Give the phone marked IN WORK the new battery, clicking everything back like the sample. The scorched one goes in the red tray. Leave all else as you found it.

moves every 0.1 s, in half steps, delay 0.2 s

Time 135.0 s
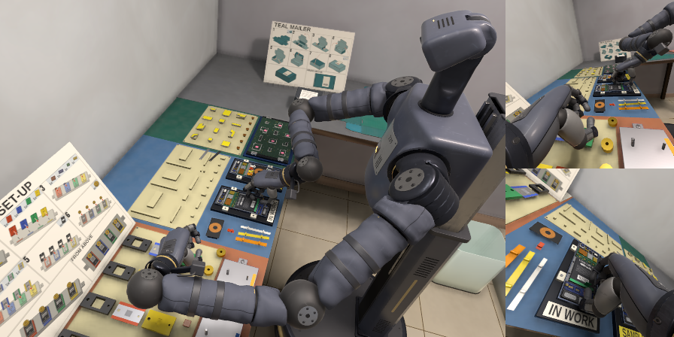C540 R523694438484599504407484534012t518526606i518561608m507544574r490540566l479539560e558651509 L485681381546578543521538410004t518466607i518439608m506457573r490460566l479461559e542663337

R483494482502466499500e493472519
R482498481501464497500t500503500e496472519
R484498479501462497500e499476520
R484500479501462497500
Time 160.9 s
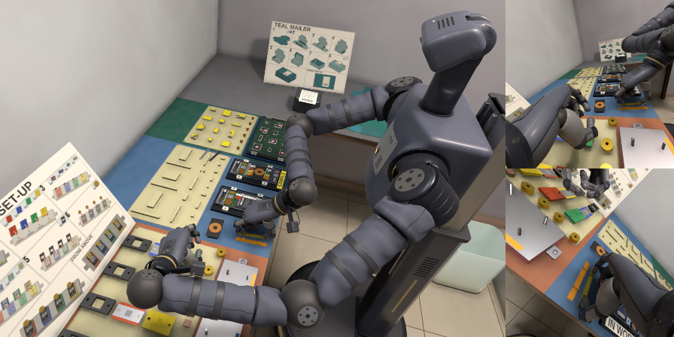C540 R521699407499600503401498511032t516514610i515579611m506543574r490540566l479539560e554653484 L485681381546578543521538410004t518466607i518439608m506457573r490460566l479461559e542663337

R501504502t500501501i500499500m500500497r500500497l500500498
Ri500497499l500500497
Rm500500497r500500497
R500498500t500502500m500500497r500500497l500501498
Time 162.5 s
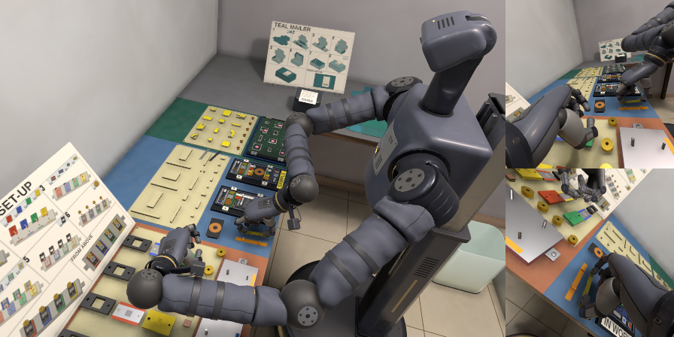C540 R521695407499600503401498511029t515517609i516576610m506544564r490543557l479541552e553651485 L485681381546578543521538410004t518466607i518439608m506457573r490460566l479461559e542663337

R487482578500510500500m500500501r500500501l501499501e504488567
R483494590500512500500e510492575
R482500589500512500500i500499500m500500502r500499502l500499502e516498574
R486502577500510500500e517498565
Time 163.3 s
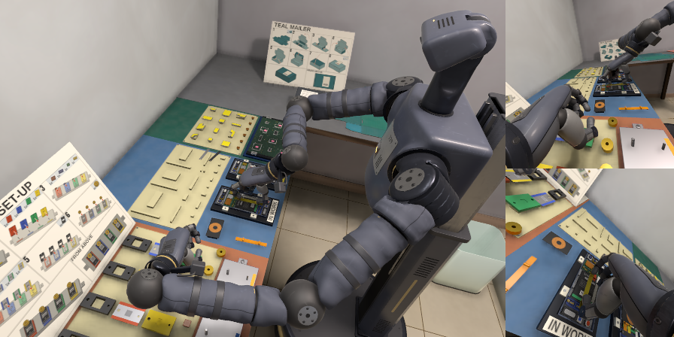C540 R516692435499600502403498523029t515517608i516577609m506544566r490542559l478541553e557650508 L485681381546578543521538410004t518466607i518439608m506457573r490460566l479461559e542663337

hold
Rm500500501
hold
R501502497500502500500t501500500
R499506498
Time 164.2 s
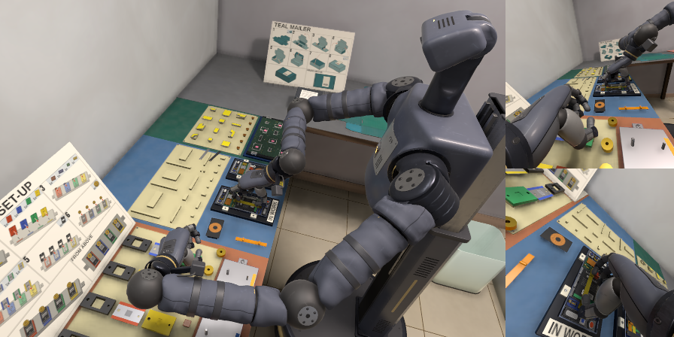C540 R516695434499600502403499525029t516517608i516577609m506544567r490542560l479541554e557651507 L485681381546578543521538410004t518466607i518439608m506457573r490460566l479461559e542663337

hold
R501500502
hold
Rt500499501i500501501
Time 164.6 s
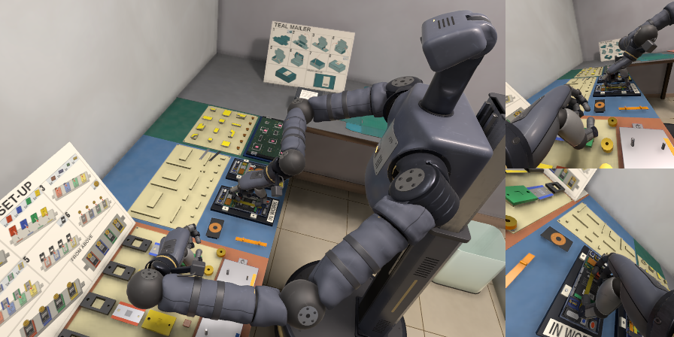C540 R516695435499600502403499525029t516517608i516577608m506544567r490542560l479541554e557651507 L485681381546578543521538410004t518466607i518439608m506457573r490460566l479461559e542663337

Rt500498502i500502503
R500498500
R500498500504498499500t500499502
R501500502509498499500t500500501m500500501r500500501
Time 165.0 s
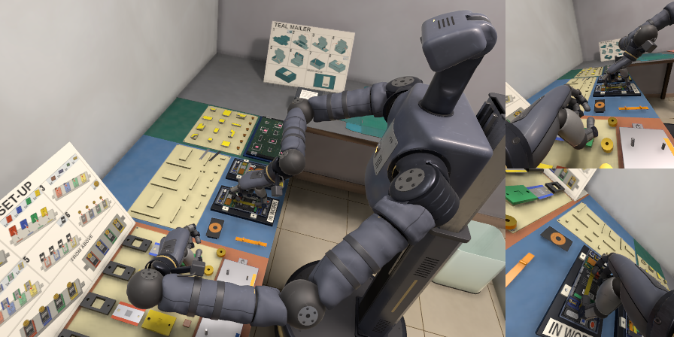C540 R516695435499600502403499525032t516515610i516579611m506544567r490542560l479541554e557651507 L485681381546578543521538410004t518466607i518439608m506457573r490460566l479461559e542663337

R501504502511498498500t499499500i499501500m500499504r500500502l500500502
R501506502511498498500m500499505
R503512501t499498500r500500502
R503520501r500500502l500500502
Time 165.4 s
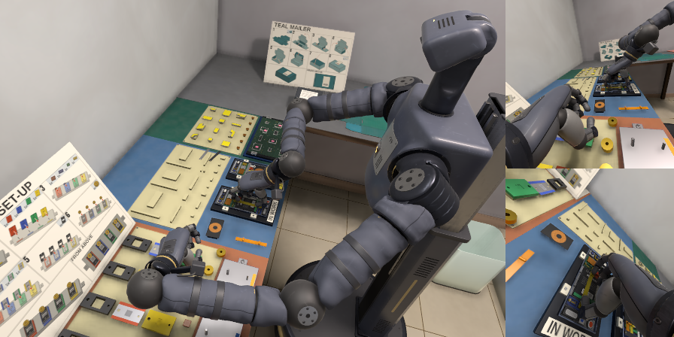C540 R516695435501600509403498524032t516515610i515579611m506543571r490542561l478541556e556650505 L485681381546578543521538410004t518466607i518439608m506457573r490460566l479461559e542663337

R504526502i500501501
R504528502i500501501r500499501l500499501
R504530502t500497502i500501502r500499501
R502528503
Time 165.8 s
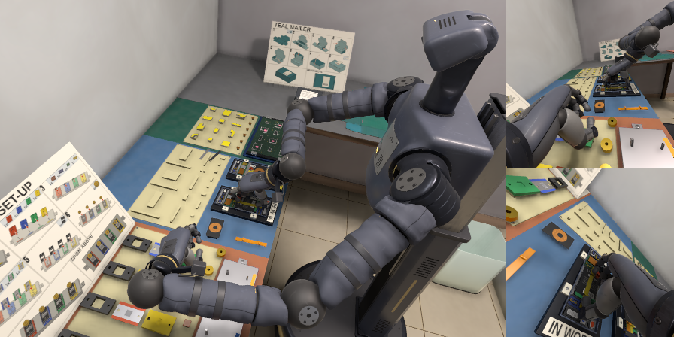C540 R516696435499600509403497524032t515515608i515580610m506543572r490541563l478540557e556651504 L485681381546578543521538410004t518466607i518439608m506457573r490460566l479461559e542663337

R502518503t501497504
R502508503t501496504i500501503e498494504
R501498504
R501490504t501495503
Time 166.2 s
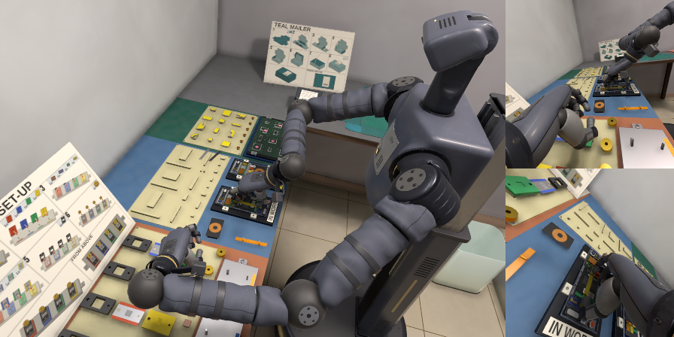C540 R516696435500600509403498524032t515515611i515580612m506543572r490541564l478540557e556650504 L485682381546578543521538410004t518466607i518439608m506457573r490460566l479461559e542663337

hold
Rt500500499i500500499r500500501l501500501
R500498500t499502498m500500501
Rr500500502
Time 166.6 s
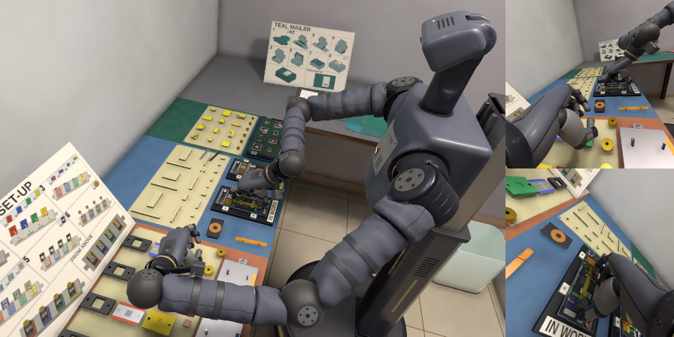C540 R516694435501600510403498523035t515512611i515581612m506543573r490541565l479540558e555649505 L485681381546578543521538410004t518466607i518439608m506457573r490460566l479461559e542663337

Rm500500501r500499501l500500501
Rm500500501
R500494500
R500482500
R503478483
R506484455497500499500
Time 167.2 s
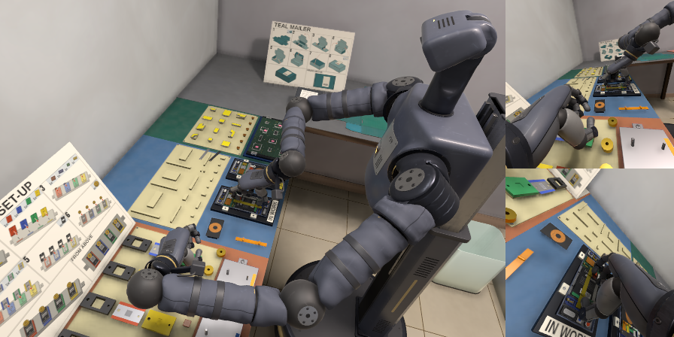C540 R516693435501600510403498523034t515513611i515581612m506543574r490540566l479540559e555648505 L485681381546578543521538410004t518466607i518439608m506457573r490460566l479461559e542663337

R507492431496498501500
R507498416496498501500
R508500411494500502500e489502423
R510500411494500502500r500500501e492498423
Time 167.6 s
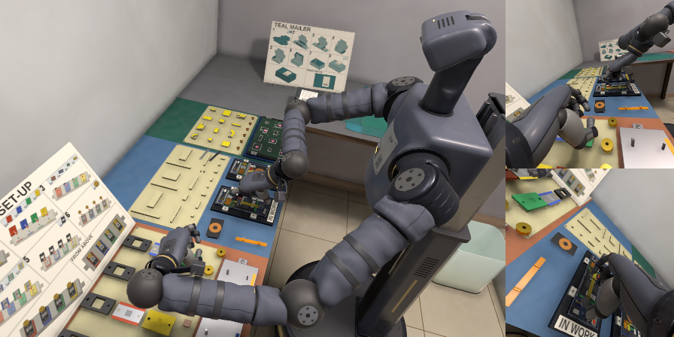C540 R517690424501600507403499523034t515513611i515581612m506543574r490540566l479540559e553649493 L485681381546578543521538410004t518466607i518439608m506457573r490460566l479461559e542663337

R510506421497498502500
R507520435497498502500
R504530459
R502530484
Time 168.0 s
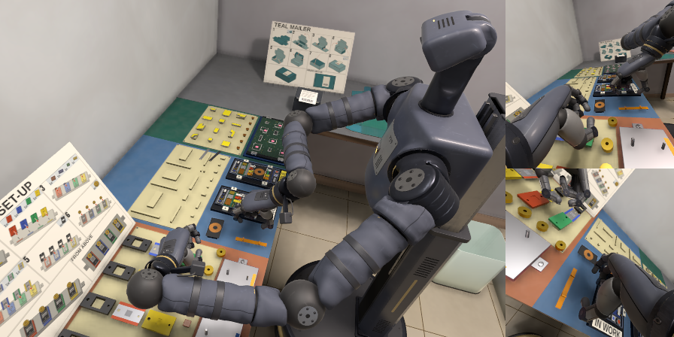C540 R519691405500600504402499522034t515513611i515581612m506543574r490540566l479540559e552650477 L485681380546578543521538410004t518466607i518439608m506457573r490460566l479461559e542663337

R502522499
hold
R500502500498500501500
hold
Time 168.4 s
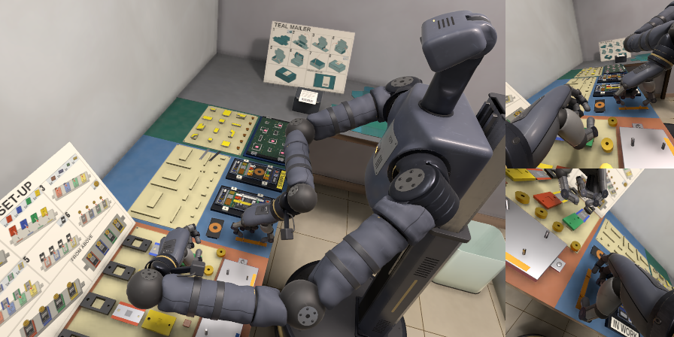C540 R519697402499600504402499522034t515513611i515581612m506543574r490540566l479540559e553652475 L485681381546578543521538410004t518466607i518439608m506457573r490460566l479461559e542663337

hold
R499502503499498498500
R499506503499496498500
R501508502500494500500
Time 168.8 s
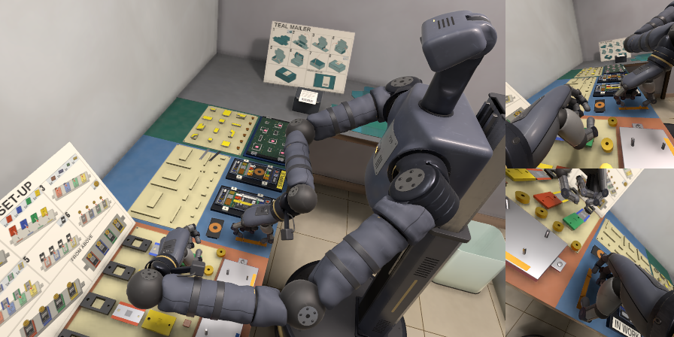C540 R519697402499600503402499521034t515513611i515581612m506543574r490540566l479540559e553652476 L485681381546578543521538410004t518466607i518439608m506457573r490460566l479461559e542663337

R500508500500494500500
R500506500500494500500
R501506502500496500500
R501504502500498500500
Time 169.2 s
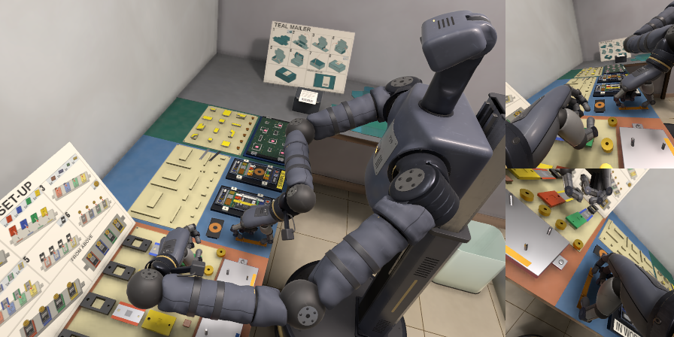C540 R519699402499600503401499517034t515513611i515581612m506543574r490540566l479540559e554653477 L485681381546578543521538410004t518466607i518439608m506457573r490460566l479461559e542663337

hold
hold
R500502500t501507496i501492496
R500504500t501504499i500499500
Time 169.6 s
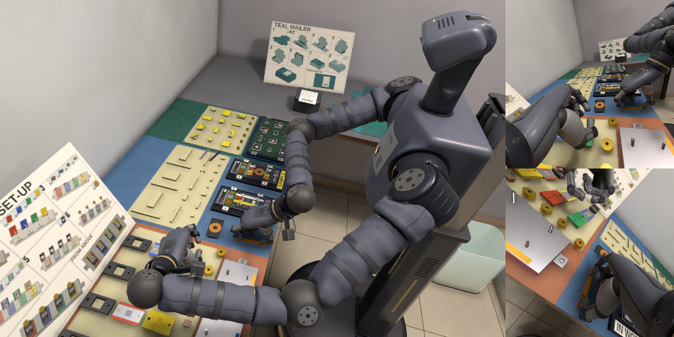C540 R519700402499600503401499516034t515513611i515581612m506543574r490540566l479540559e554653478 L485681381546578543521538410004t518466607i518439608m506457573r490460566l479461559e542663337

R500504500t500503500i500497500m500500499r500500498l500500499
Rm500500497r500500497l500500498
R500504500i501497499r500500497l500500497
Rm500500497r500500497
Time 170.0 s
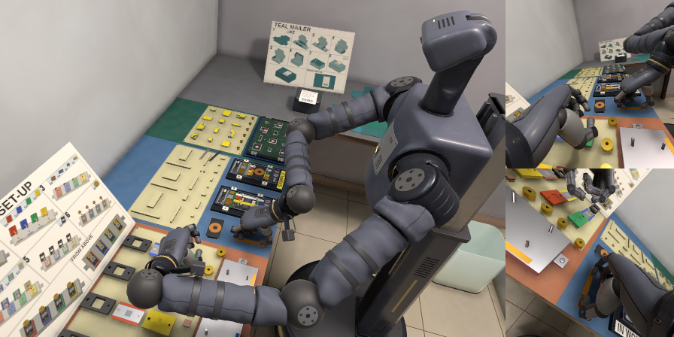C540 R519700402499600503401499516030t515516610i515578611m506543573r490540565l478540558e554653478 L485681381546578543521538410004t518466607i518439608m506457573r490460566l479461559e542663337

R500500500m500500497l501500498
R500494500t500502499r500501498
R500488500m500500498
R502486499
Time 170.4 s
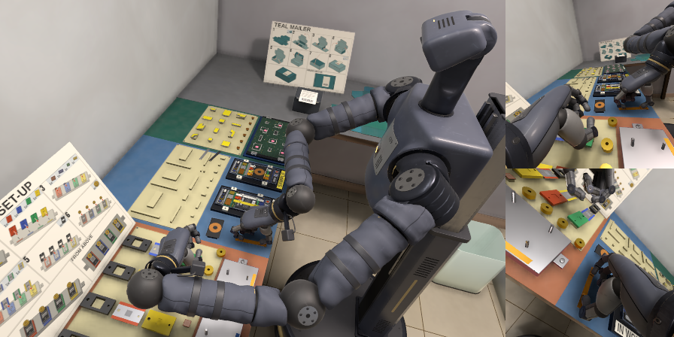C540 R519699402500600503401499516029t515516610i516577610m506543569r490540562l479540555e554653477 L485681381546578543521538410004t518466607i518439608m506457573r490460566l479461559e542663337

R503490501t501502499i500498499r499501499l500501499
Rt501503499i500497499m500501499r499501498
Rt500504499m500501498l500501498
Rt500505499i500496498m500500497r500501498
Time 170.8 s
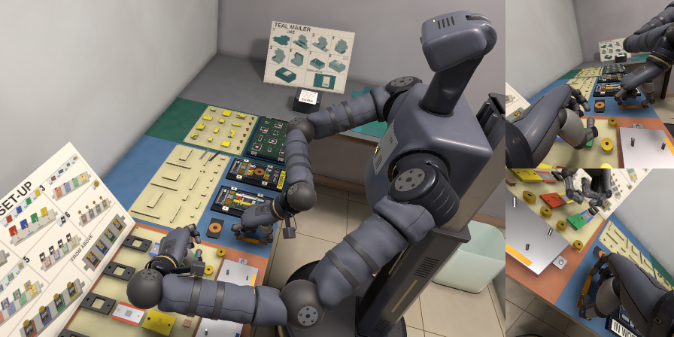C540 R519697402499600503401499516028t516517609i516576610m506544568r490541560l479541555e553652478 L485681381546578543521538410004t518466607i518439608m506457573r490460566l479461559e542663337

R498498501m500500497r500501498l500501498
R500484500t500503500i501497499r500501498e494486502
R499472506m500501498r500501498l500500498
R497468531500502500500t499502499i500498499
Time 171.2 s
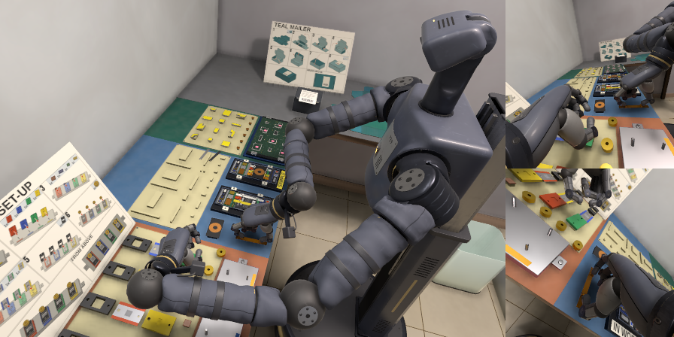C540 R519696402499600503401499516029t516517609i516577609m506544564r490542558l478542552e553651478 L485681381546578543521538410004t518466607i518439608m506457573r490460566l479461559e542663337

R492472563500504500500m500501500
R487482585500506500500t500501499i500499499m500500501r500500501l501500501
R487494595499506498500i500499500m500499502e507496587
R487500593500506500500r500499501l501500502e512494586
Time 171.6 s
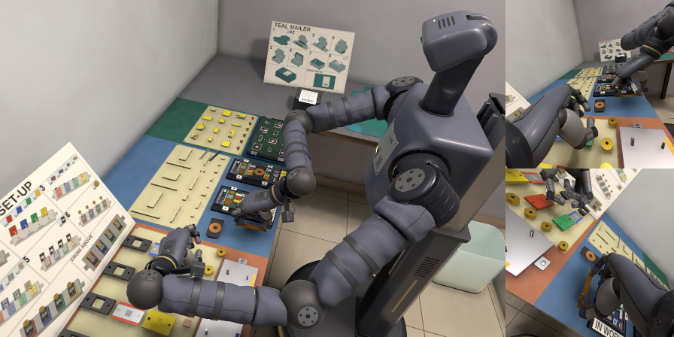C540 R517690414499600503402499519029t515517608i516577609m506545564r490543557l478541551e552649489 L485681381546578543521538410004t518466607i518439608m506457573r490460566l479461559e542663337

R488504583500506500500m500499502r500499501e516496574
R492512553l500499501
R497520524r500500501
R500516507m500500501
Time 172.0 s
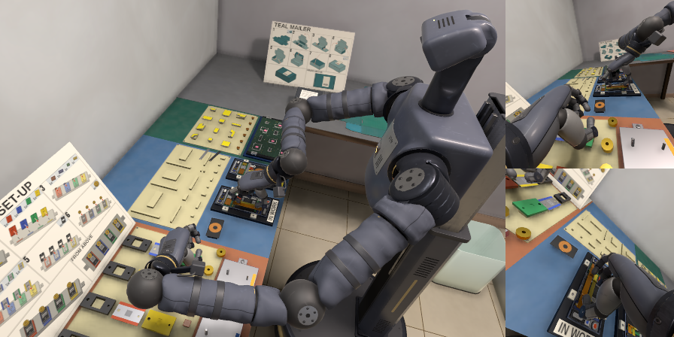C540 R515691431500600502403499523029t515517608i516577609m506544566r490542559l479541553e555649504 L485681381546578543521538410004t518466607i518439608m506457573r490460566l479461559e542663337

Rl500500501
hold
hold
R501506497500502500500
R501510494
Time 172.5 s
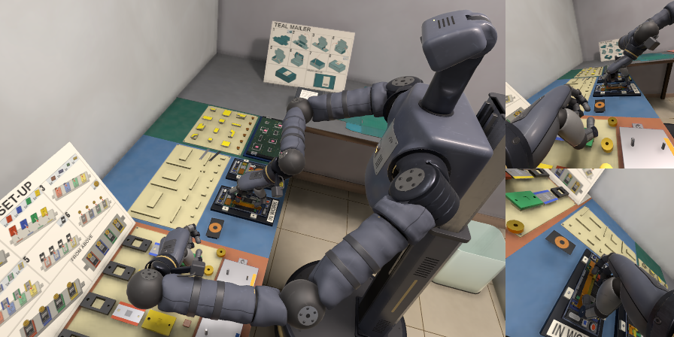C540 R515694432500600502403499523029t515517608i516577609m506544567r490542559l478540554e556650505 L485681381546578543521538410004t518466607i518439608m506457573r490460566l479461559e542663337

R499508496500502500500
hold
hold
hold
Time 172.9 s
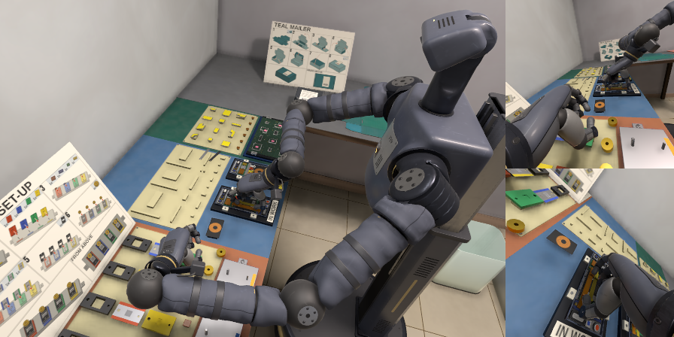C540 R515695431500600502403499524029t515517608i516577609m506544567r490542559l478540554e556651504 L485681381546578543521538410004t518466607i518439608m506457573r490460566l479461559e542663337

Rt499500500
Rt499500500i500500501
Rt500498502i500502502
hold
R501498502503500501500t500499502
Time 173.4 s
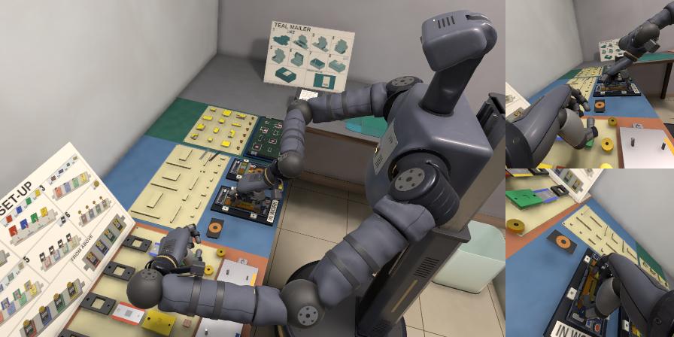C540 R515695431500600502403499524029t515517608i516577610m506544567r490542559l478540554e556651504 L485681381546578543521538410004t518466607i518439608m506457573r490460566l479461559e542663337

R500500500507500500500m500500501r500500501l500500501
R502502499509500499500t500499501i499501501m500500504r500500502l501499502
R502504499508500497500t500498500m500500505r500500503l501498503
R502510499508500497500
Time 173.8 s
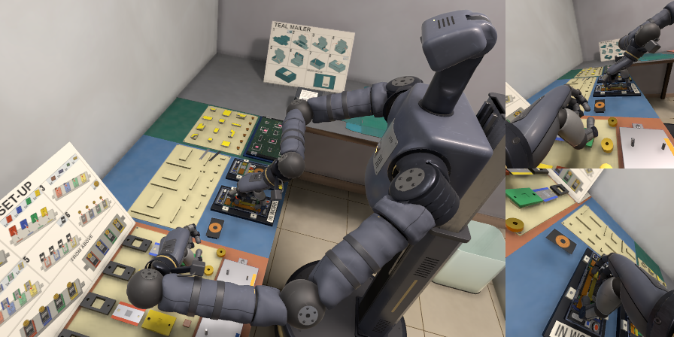C540 R515695432500600506403498524031t515515610i516579611m506544568r490542560l478540555e555650502 L485681381546578543521538410004t518466607i518439608m506457573r490460566l479461559e542663337

R502516499i500501500m500500502r500500502l500500502
R503522501r500499501
R503526501t501499501r500499501
R503530501i500501501r500499501
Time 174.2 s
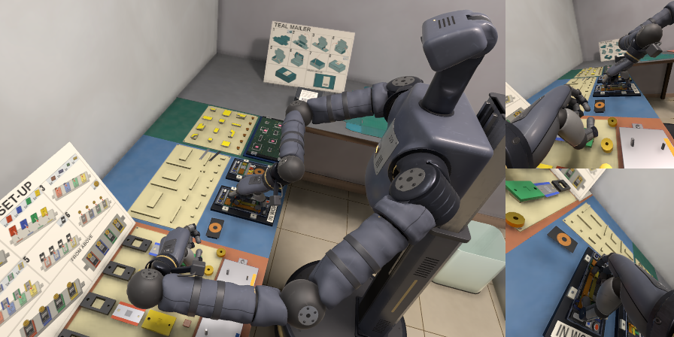C540 R515696432500600510403498524033t514514609i515580610m506544572r490542563l479539558e555650501 L485681381546578543521538410004t518466607i518439608m506457573r490460566l479461559e542663337

Ri500501502
R503522501t502498503
R501512502
R501502502t502497504i500500503
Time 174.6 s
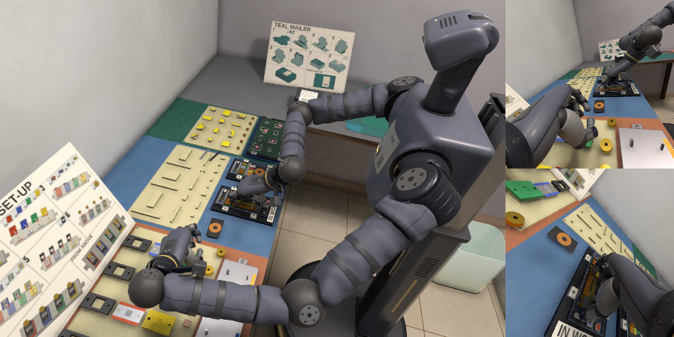C540 R515696432500600509403497524033t514514608i515581610m506544572r490541564l478539558e555650501 L485681381546578543521538410004t518466607i518439608m506457573r490460566l479461559e542663337

R500492500t502497503
R500490500i500501502e494488502
R500492500i500501500
Rt499500499i500500499m500500501r500500501l500500501
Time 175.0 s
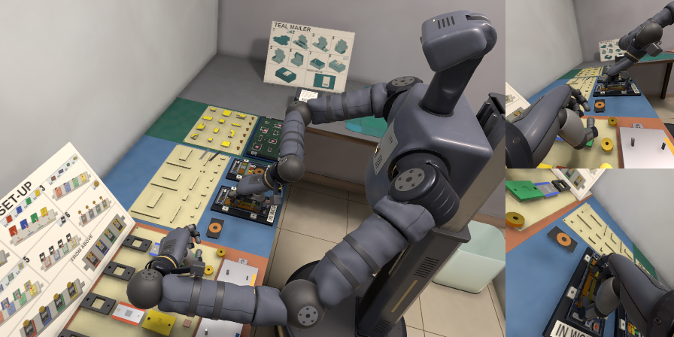C540 R515695432501600510403499524035t516512612i515581613m506544572r490541564l478539558e554649501 L485682381546578543521538410004t518466607i518439608m506457573r490460566l479461559e542663337

Rt499501498r500500502
Ri500500499m500500501
R500494500t500502499m500500501
R500482500t500503500i500497499m500500499r500500499l501500499
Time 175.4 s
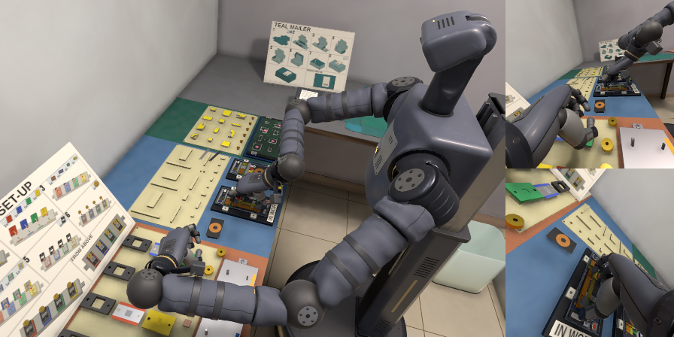C540 R515694432501600510403499524035t515513611i515581612m506544573r490541566l478539559e554649501 L485681381546578543521538410004t518466607i518439608m506457573r490460566l479461559e542663337

R484478491498498501500t501503497i501497496m500500501r500499500l501500501
R458484477495496503500t500501500i500499500l501500500
R437492467492496503500t500501500i500499500m500500498r500500498l500500499
R424498462491496504500t500499499i500500499m500500501r500501500l500500501
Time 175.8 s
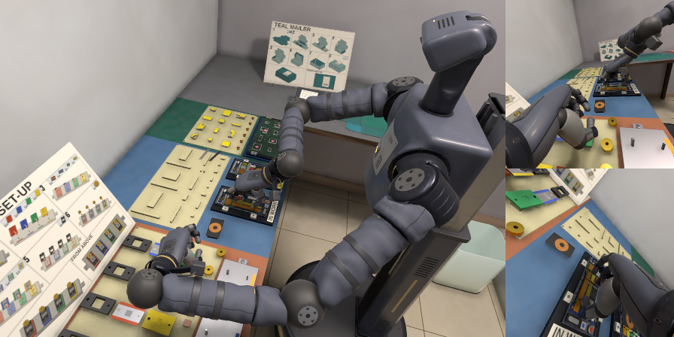C540 R511690429500600508403498522030t516516609i516578609m506544574r490540566l479539559e553647499 L485681381546578543521538410004t518466607i518439608m506457573r490460566l479461559e542663337

R428508464492496506500t500502498i500498498m500500499r500501499l500500499
R442524471492496506500m500500498r500501498l500500498
R463534481493496504500t500499500i500501500m500500501r500500501l500500501e501506483
R486534493t500501500i500499500m500500499r499500500l501500500
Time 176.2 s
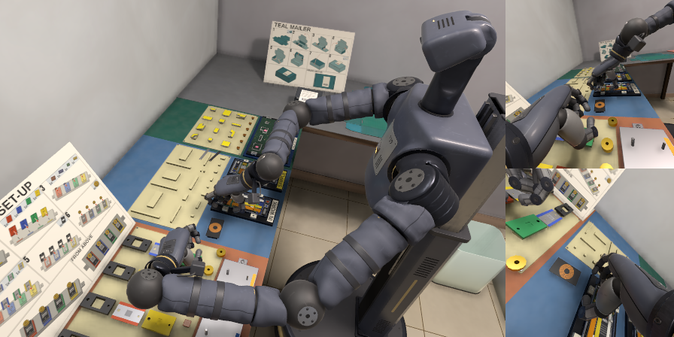C540 R496693421498600502402497520029t516517608i516577609m506544573r490541564l479539558e551646491 L485681380546578543521538410004t518466607i518439608m506457573r490460566l479461559e542663337

R499524498t500499500i500501500m500500502r500499502l500500502
Rt500501500i500499500m500500499r500500499l500500499
R501502502t500501500m500500497r500500497l500500498
hold
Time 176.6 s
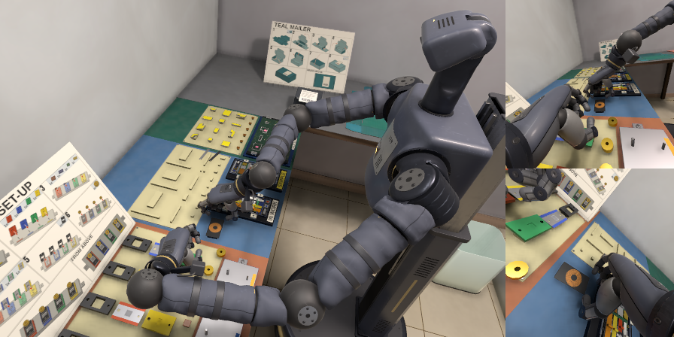C540 R494698420497600501402497519029t515516608i516577609m506543573r490540565l479539559e552648490 L485681381546578543521538410004t518466607i518439608m506457573r490460566l479461559e542663337

Rm500500497r500500497l501500497
R500504500m500500498r500501498l500501498
R500508500500502500500m500500498
R500512500r500501499l500501499
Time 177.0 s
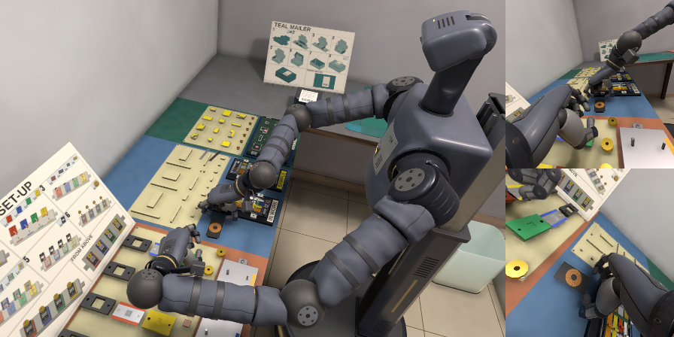C540 R494698420497600501402496519028t515517608i516577609m506544569r490541561l479540555e552648490 L485681381546578543521538410004t518466607i518439608m506457573r490460566l479461559e542663337

R500512500
R501510502
hold
hold
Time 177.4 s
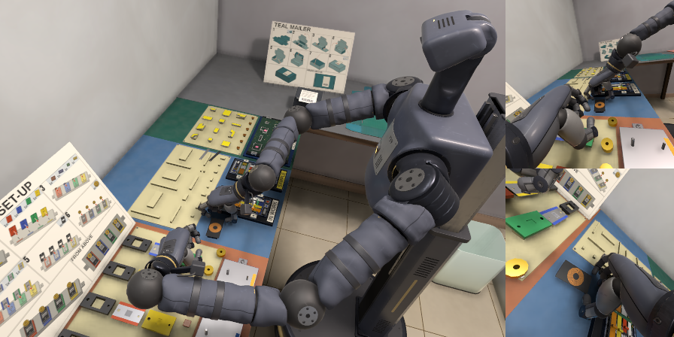C540 R494701420497600501402496519028t515518608i516577609m506544568r490541560l479541555e552649490 L485681381546578543521538410004t518466607i518439608m506457573r490460566l479461559e542663337

hold
Rt501502498i501498499m500500506r500499506l500499505
hold
Rt501504499i501496499m500500505
Rt500504500i500495500
R500500500t500503500
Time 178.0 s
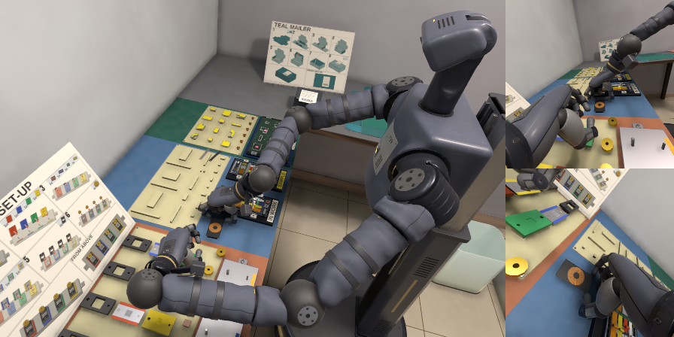C540 R494701420497600501402496520024t516520606i517574608m506543574r490540566l478539559e552649490 L485681381546578543521538410004t518466607i518439608m506457573r490460566l479461559e542663337

Ri500497500
Rt500498499
R500500500t500499500i500498499m500500498r500500497l501500498
Rt501502500i501497499m500500497
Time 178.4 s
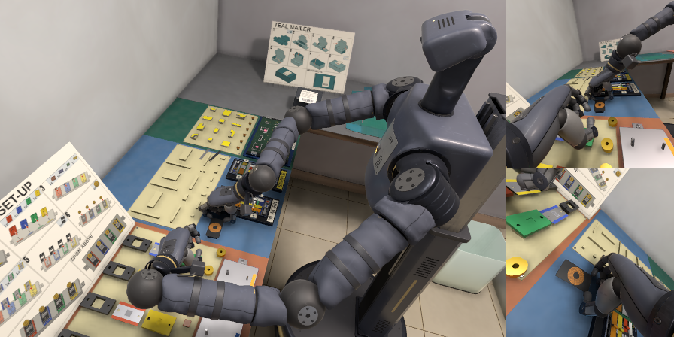C540 R494701420497600501402496520021t516522607i517571608m506543574r490540566l478540560e552649490 L485681381546578543521538410004t518466607i518439608m506457573r490460566l479461559e542663337

Rm500500497r500500497l500500497
R500494500t500503499m500500497r500500497
R500484500i500497499m500500497l500500498
R505472504r499501498
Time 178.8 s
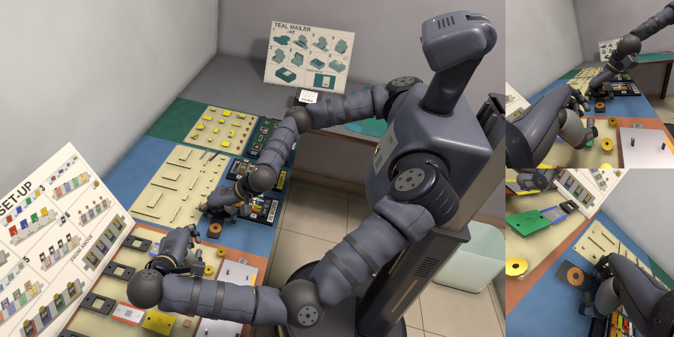C540 R494701420497600501402497520021t517521607i517570608m506543571r490540563l479540557e552649490 L485681381546578543521538410004t518466607i518439608m506457573r490460566l479461559e542663337

R513458513500502500500
R527460530
R549478552500504500500e511496563
R563492566497506499500e519504576
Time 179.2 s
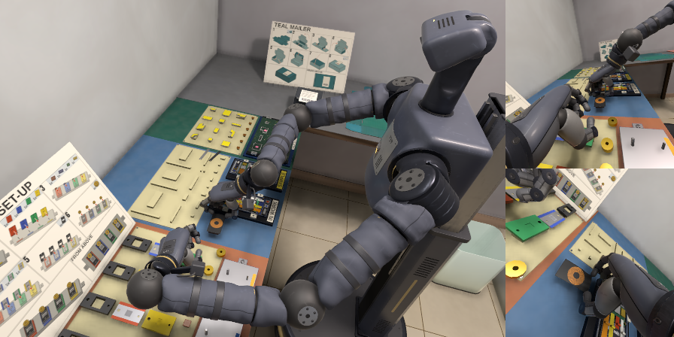C540 R496693422496600501402496520020t517522606i517570608m506543569r490541561l479540555e552647494 L485681380546578543521538410004t518466607i518439608m506457573r490460566l479461559e542663337

R568498570497506499500e528510578
R566502566499506498500e531512571
R561502563e531508561
R547506548501502497500e528508549
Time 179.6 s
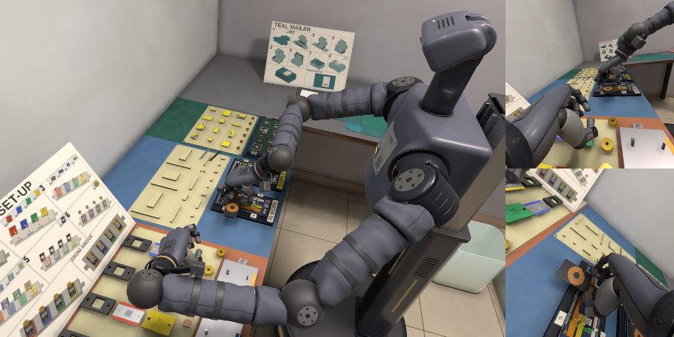C540 R509692436496600499403496524020t517522606i517570608m506543568r490541561l478540555e558649511 L485681381546578543521538410004t518466607i518439608m506457573r490460566l479461559e542663337

R528514527499502498500e518508524
R512518511
hold
hold
